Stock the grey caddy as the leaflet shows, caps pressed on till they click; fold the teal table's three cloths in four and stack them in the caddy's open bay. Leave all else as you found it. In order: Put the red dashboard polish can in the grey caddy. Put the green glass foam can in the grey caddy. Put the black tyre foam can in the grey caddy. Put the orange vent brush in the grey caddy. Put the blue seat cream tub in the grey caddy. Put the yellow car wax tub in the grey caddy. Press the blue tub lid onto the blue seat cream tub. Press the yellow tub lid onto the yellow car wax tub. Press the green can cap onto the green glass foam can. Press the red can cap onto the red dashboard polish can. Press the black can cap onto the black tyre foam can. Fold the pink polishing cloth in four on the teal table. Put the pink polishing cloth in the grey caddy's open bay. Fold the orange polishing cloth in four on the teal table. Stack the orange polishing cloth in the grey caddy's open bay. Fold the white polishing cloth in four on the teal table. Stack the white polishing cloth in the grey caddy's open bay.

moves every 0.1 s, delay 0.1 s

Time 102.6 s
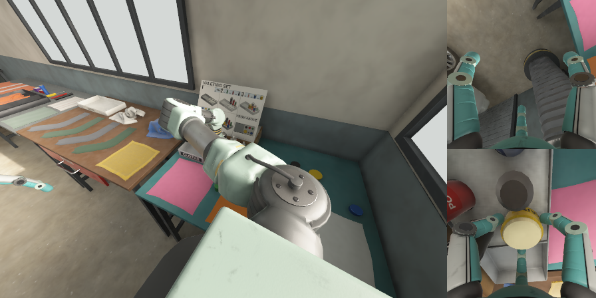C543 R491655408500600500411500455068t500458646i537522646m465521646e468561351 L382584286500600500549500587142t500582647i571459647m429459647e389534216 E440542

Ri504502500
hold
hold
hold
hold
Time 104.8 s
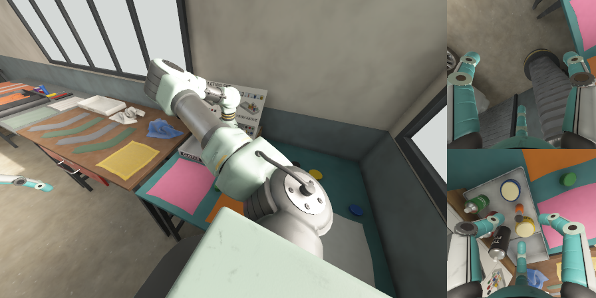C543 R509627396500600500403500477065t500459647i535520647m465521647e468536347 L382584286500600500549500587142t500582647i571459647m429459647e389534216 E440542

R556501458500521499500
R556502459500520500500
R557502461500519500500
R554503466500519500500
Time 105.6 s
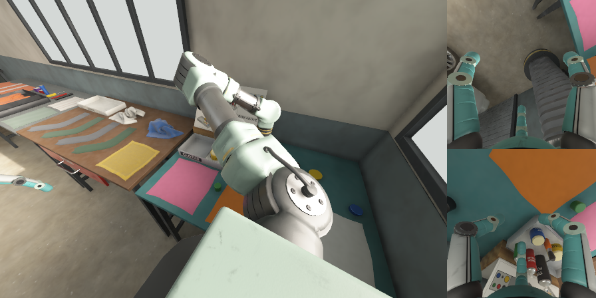C543 R543629373501600500402501522066t500459647i535521647m465521647e485535358 L382584286500600500549500587142t500582647i571459647m429459647e389534216 E440542

R557507477500522498500
R559507476500521499500
R559507477501522499500
R559507477501521499500
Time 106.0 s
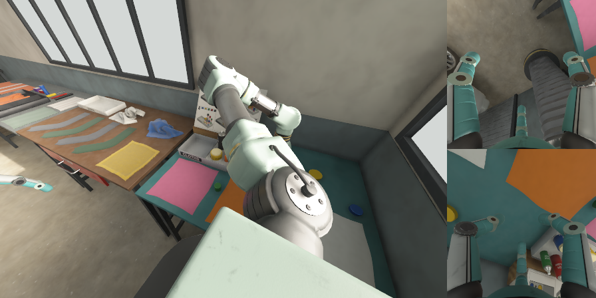C543 R561632366502600500411502545066t500459647i535521647m465521647e500539365 L382584286500600500549500587142t500582647i571459647m429459647e389534216 E440542

R559508477501521498500
R559507476500521498500
R559508476500521498500
R559507476500522498500
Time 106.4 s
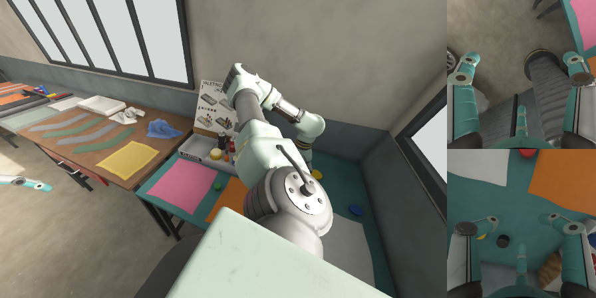C543 R580635359503600500424503564066t500459647i535521647m465521647e517544370 L382584286500600500549500587142t500582647i571459647m429459647e388534216 E440542

R559507477501522498500
R559507477501522498500
R558508477501521499500
R558508477501521499500
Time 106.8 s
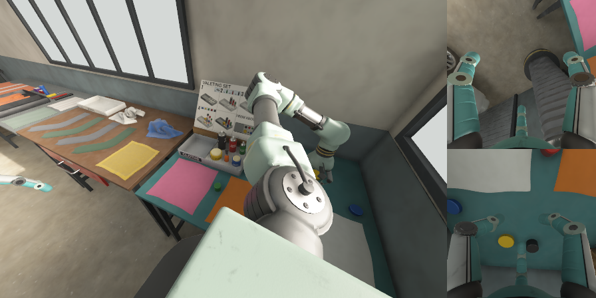C543 R597637353505600499439504579066t500459647i535521647m465521647e536551370 L382584286500600500549500587142t500582647i571459647m429459647e388534216 E440542

R558507477500521498500
R552506479500521498500
R546506481500521498500
R543508482501517499500
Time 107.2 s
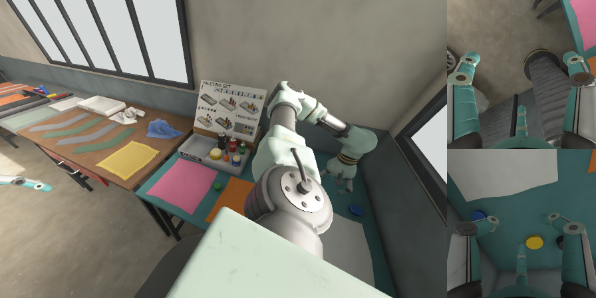C543 R618641345506600498463504593066t500459647i535521647m465521647e553556367 L382584286500600500549500587142t500582647i571459647m429459647e388534216 E440542

R544512481501513499500
R548519479
R551526478
R549529479
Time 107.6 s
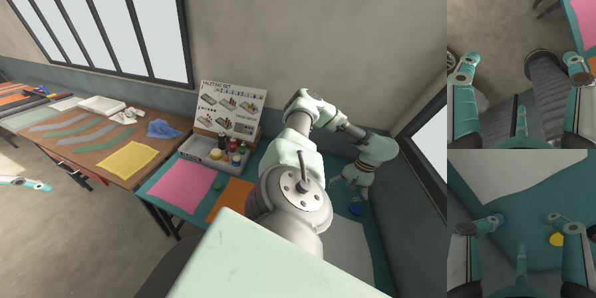C543 R632644339506600497479504598066t500459647i535521647m465521647e567560361 L382584286500600500549500587142t500582647i571459647m429459647e388534216 E440542

R542528481
R532522485
R522516489
R513509493
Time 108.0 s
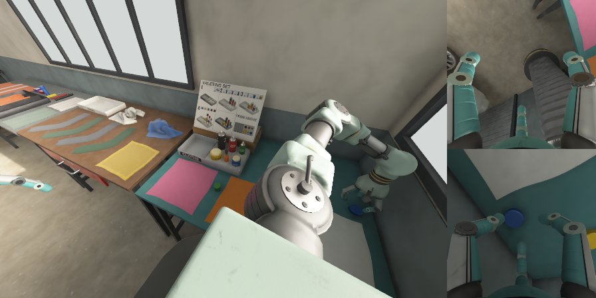C543 R646654334506600497479504598066t500459647i535521647m465521647e582564351 L381584286500600500549500587142t500582647i571459647m429459647e388534216 E440542

hold
hold
hold
hold
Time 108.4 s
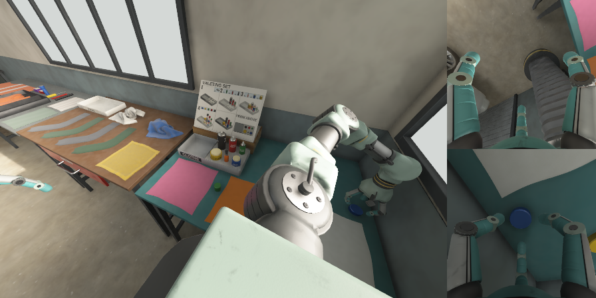C543 R650656332507600497479504598066t500459647i535521647m465521647e585566348 L381584286500600500549500587142t500582647i571459647m429459647e388534216 E440542

R501502498t500502500i497498500m503498500
R502505498t500506499i493495498m507495498
R503510498t500502500i498498500m502498500
R504514497500500501500i501501500m499501500
R504517497m497502501
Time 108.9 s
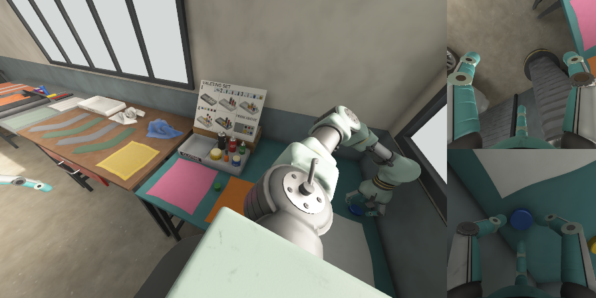C543 R650659332507600497479504598057t500463646i531518646m469518646e586566347 L381584286500600500549500587142t500582647i571459647m429459647e388534217 E440542

R504517497501500501500t500499500
R504516497
R502514498
R501511498
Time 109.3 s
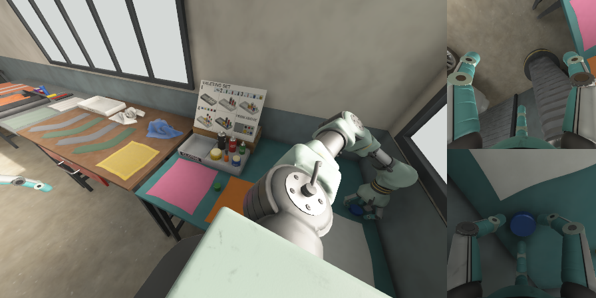C543 R651664331506600498479503598061t500461646i533520646m467519647e589569344 L381584286500600500549500587142t500582647i571459647m429459647e388534217 E440542

R500507499
R501503499
hold
Ri501500501
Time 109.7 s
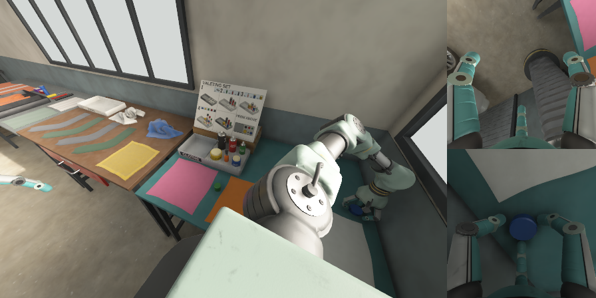C543 R652667331505600498479503598061t500461646i533519646m466519647e591570343 L381584287500600500549500587142t500582647i571459647m429459647e388534217 E440542

hold
hold
Rt500505500i497498501m504497500
hold
Rt500505500i496498501m504497500
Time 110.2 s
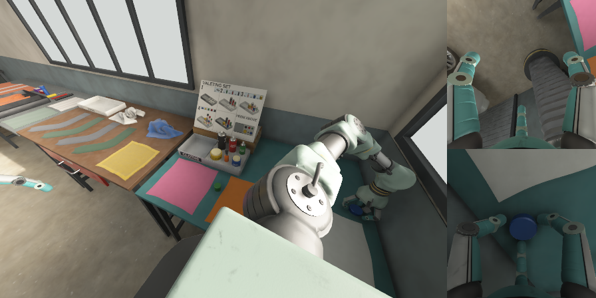C543 R652667332505600498479503598058t500464646i533519646m468518647e591571342 L382584287500600500549500587142t500582647i571459647m429459647e388534217 E440542

R501502498t500505500i496498500m505498500
R501502498t500505500i496498500m505498500
Rt500505500i496498500m505498500
Rt500505500m504497500
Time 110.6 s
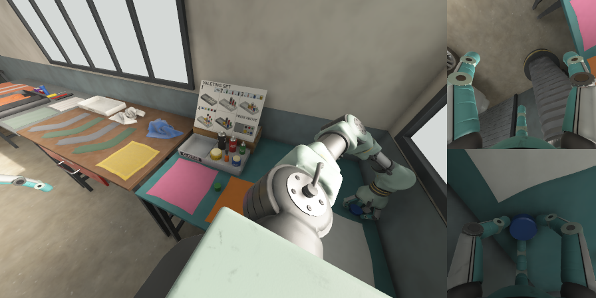C543 R652667332505600498479503598048t500470646i531518646m473516647e591571342 L382584287500600500549500587142t500582647i571459647m429459647e388534217 E440542

Rt500501500i500500501m501499500
Rt500505498i492496498m508495497
Rt500511495i485491495m515491493
Rt500515494i480488493m520488491
hold
Ri481489494m518490492
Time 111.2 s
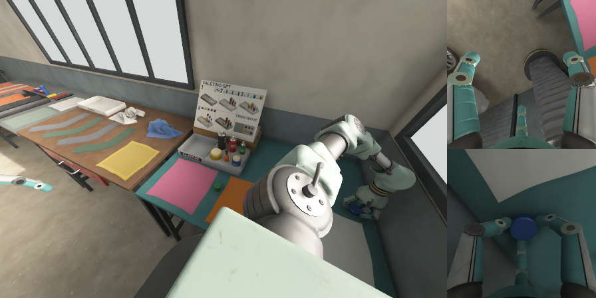C543 R652667332505600498479503598044t500472646i530517645m476514646e591571342 L382584287500600500549500587142t500582647i571459647m429459647e388534217 E440542

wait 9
R500490498
R498478499
R489465504
R478458510500500500500
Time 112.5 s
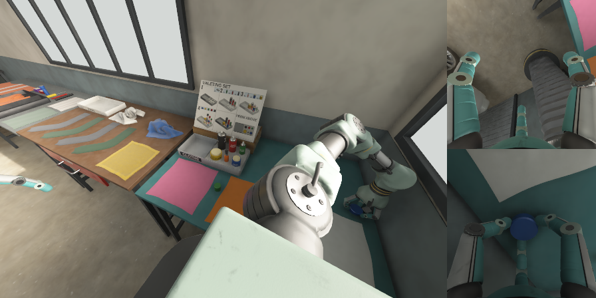C543 R651665331505600498479503598043t500473646i530517646m476514646e590570343 L381584287500600500549500587142t500582647i571459647m429459647e388534217 E440542

R465458516
R457462519
R452467522
R451469522
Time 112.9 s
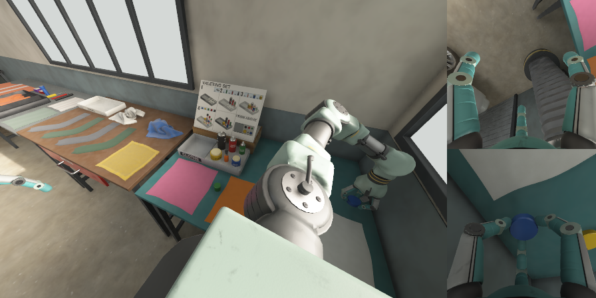C543 R642652336506600498479503598043t500473646i530517646m476514646e578563354 L381584286500600500549500587142t500582647i571459647m429459647e388534217 E440542

R451470522
R451471522
R452476521500497501500
R453482521500494501500
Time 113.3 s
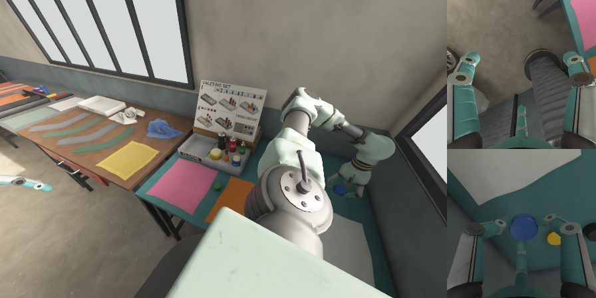C543 R626643343506600498479503598043t500473646i530517646m476514646e561558363 L381584286500600500549500587142t500582647i571459647m429459647e388534216 E440542

R454489520500488501500
R453493521500484501500
R451496521500480500500
R450496522500479500500
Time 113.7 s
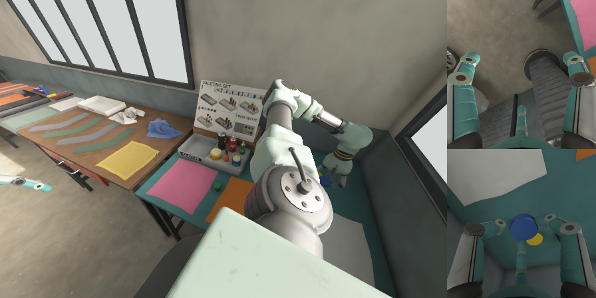C543 R611638350505600499469503595043t500473646i530517646m476514646e546554369 L382584286500600500549500587142t500582647i571459647m429459647e388534216 E440542

R449496523500479500500
R448496523499479501500i481488493m518491493
R448497523499479501500
R448497523500479501500
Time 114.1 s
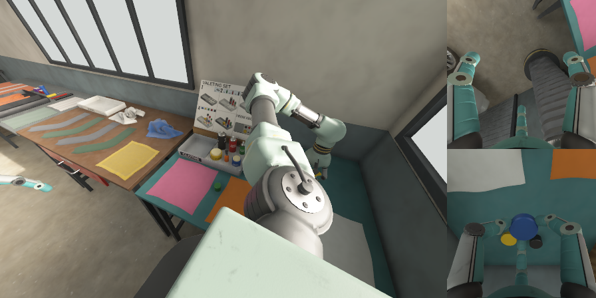C543 R594637358506600500448503585043t500473646i530517646m476514646e529550371 L382584286500600500549500587142t500582647i571459647m429459647e388534216 E440542

R448497523500479500500
R448496523500479500500
R449496523500479500500
R449496523500479501500
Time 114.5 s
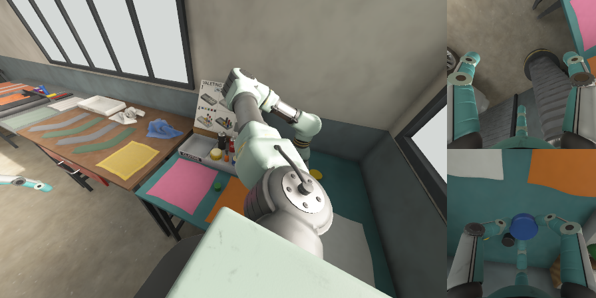C543 R577637366506600501429504570043t500473646i530516646m477514646e512546369 L382584286500600500549500587142t500582647i571459647m429459647e388534216 E440542

R449497523500479501500e454491487
R448497523500479501500e455491485
R448496523500479500500e455492483
R448496522500479500500e457495482
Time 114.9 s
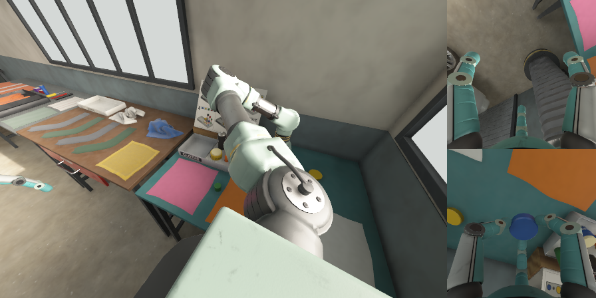C543 R561636374505600502414503552043t500473646i530516646m477514646e498544366 L382584286500600500549500587142t500582647i571459647m429459647e389534216 E440542

R451496521501479500500i480489492m517490492e461496482
R454497520501480501500e466497483
R458498519501483500500e470499484
R459498519500487500500
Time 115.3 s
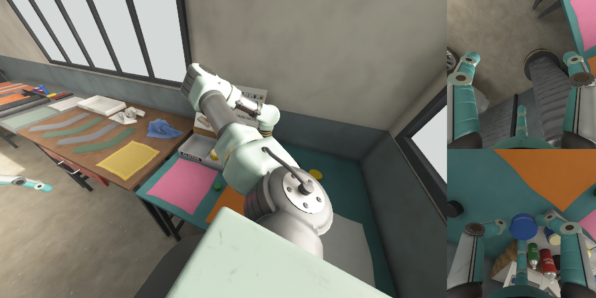C543 R545635382504600503405503530043t500473646i530517646m477514646e485542360 L382584286500600500549500587142t500582647i571459647m429459647e389534216 E440542

R456500522
R453503524
R456510522
R464515518
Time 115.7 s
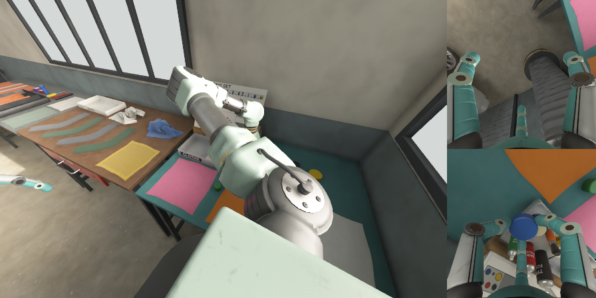C543 R530636389504600503402504519043t500472646i530517646m477514646e476543355 L382584286500600500549500587142t500582647i571459647m429459647e389533216 E440542

R478518510
R490517505
R498512501
hold
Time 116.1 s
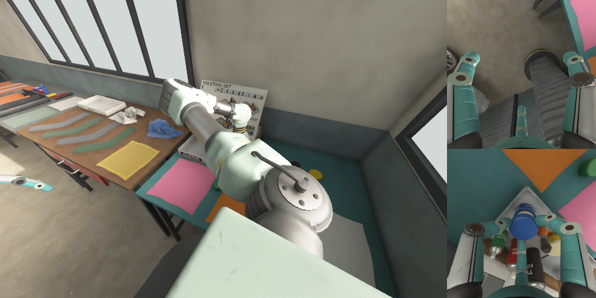C543 R521641394504600503402504519043t500472646i530517646m477514646e471549352 L382584286500600500549500587142t500582647i571459647m429459647e389533216 E440542

hold
hold
hold
R500499498
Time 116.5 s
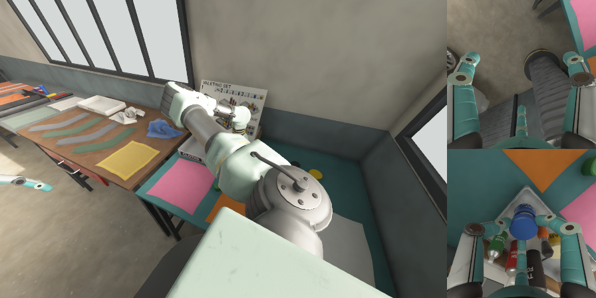C543 R521643394504600503402503519043t500472646i530517646m477514646e471551353 L382584286500600500550500587142t500582647i571459647m429459647e389533216 E440542

R500500498
R500502498
R501503498
R501503498
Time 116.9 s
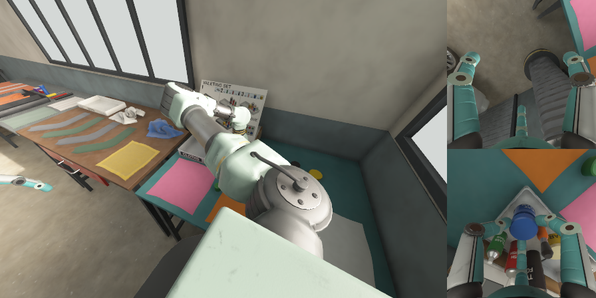C543 R521644394504600503402503519043t500472646i530517646m477514646e471551353 L382584286500600500549500587142t500582647i571459647m429459647e389533216 E440542

R501503498
R500503499
R500503499
hold
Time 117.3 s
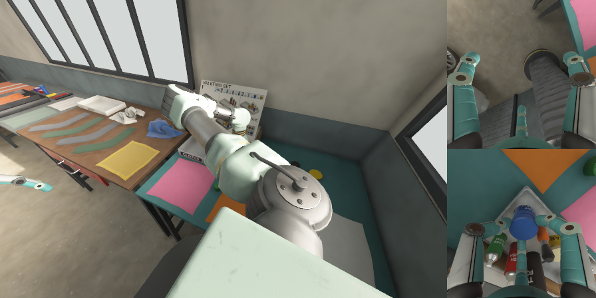C543 R521645394504600503402503519043t500473646i530517646m477514646e471552353 L382584286500600500549500587142t500582647i571459647m429459647e389533216 E440542

hold
hold
R500500498t501513495i479489491m516491492
R500501498e500500500
R500502498
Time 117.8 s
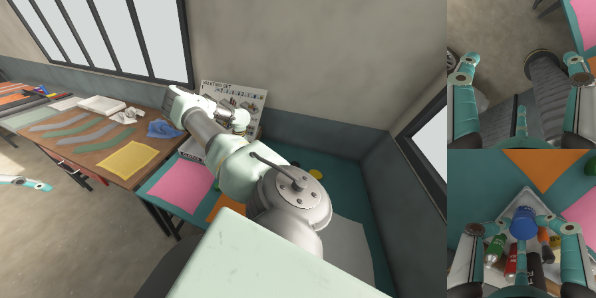C543 R521646394504600503402503519043t500472646i530517646m476514646e471553353 L382584286500600500549500587142t500582647i571459647m429459647e389533216 E440542

R500502499t501513495i481489493m517491493
R501503499
R501504499
hold
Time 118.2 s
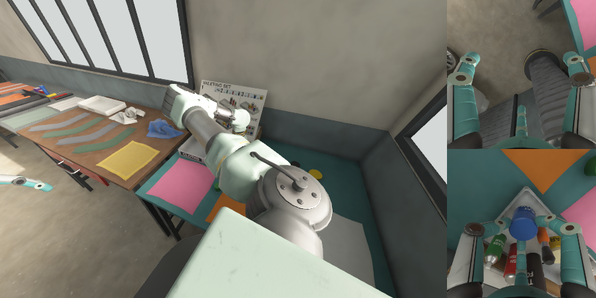C543 R521646394504600503402503519043t500472646i529517645m476514646e472553354 L382584286500600500549500587142t500582647i571459647m429459647e389534217 E440542

hold
R500505499
hold
R500506499m517493494
R501506499
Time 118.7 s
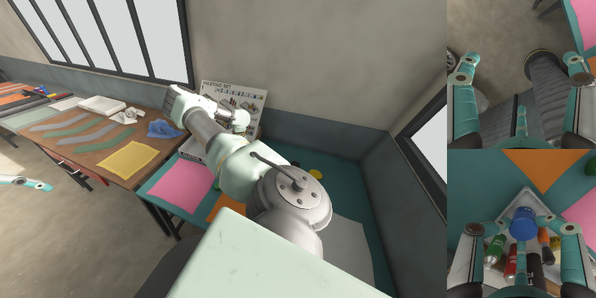C543 R521647395504600503402503519043t500472646i529517645m476514646e472553354 L382584287500600500549500587142t500582647i571459647m429459647e389534217 E440542

R501507499
hold
R500507499
Rt500514495i482489494m518490492
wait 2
R501505499
R501503499
R501501499
R501500499
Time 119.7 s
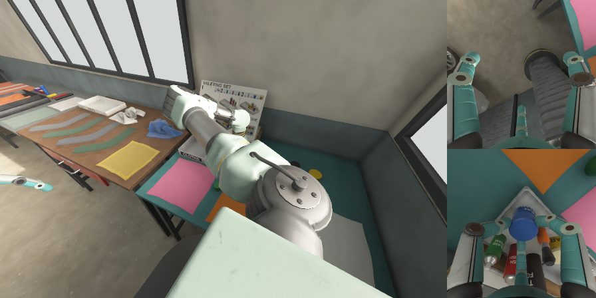C543 R521647395504600503402503519043t500472646i529517645m476513646e472553354 L382584287500600500549500587142t500582647i571459647m429459647e389534217 E440542

R500498499
R500496498
R500494498
R501493498
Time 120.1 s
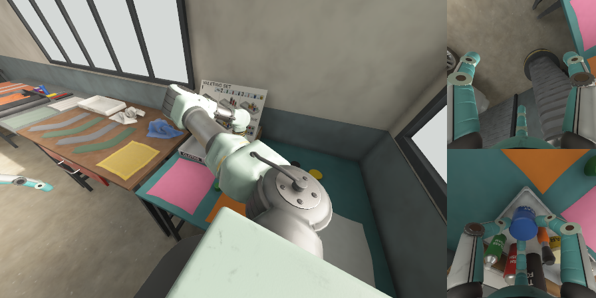C543 R521646394504600503402503519043t500472646i529517646m476513646e472553354 L382584286500600500549500587142t500582647i571459647m429459647e389534216 E440542

R501493499
hold
hold
hold
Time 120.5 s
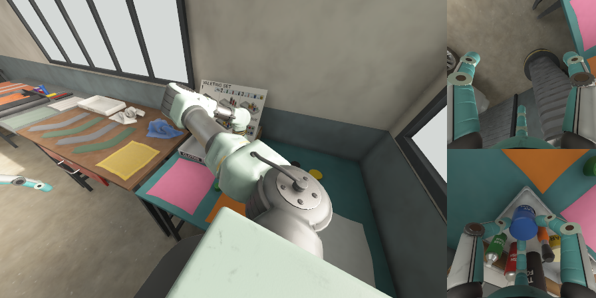C543 R521645394504600503402503519043t500472646i529517646m476514646e471552353 L382584286500600500549500587142t500582647i571459647m429459647e389533216 E440542

hold
R500500498
R500501498
R500502498
R501502498
